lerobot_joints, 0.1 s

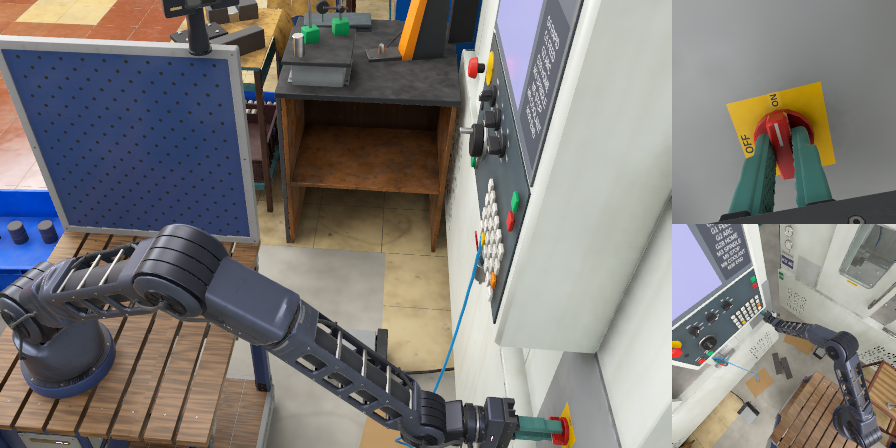R joints -65 49 17 88 -20 -44 -88, 341 931 1050, 0 100 0, -1 0 -100, 14. Camera 931 606 2042, -74 -7 -67, -9 100 0
{"j1.pos": -64.6, "j2.pos": 49.5, "j3.pos": 17.0, "j4.pos": 87.6, "j5.pos": -19.9, "j6.pos": -44.3, "j7.pos": -88.0, "grip.pos": 13}

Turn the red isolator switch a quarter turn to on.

{"j1.pos": -64.1, "j2.pos": 49.6, "j3.pos": 17.7, "j4.pos": 87.6, "j5.pos": -19.9, "j6.pos": -44.3, "j7.pos": -86.4, "grip.pos": 31}
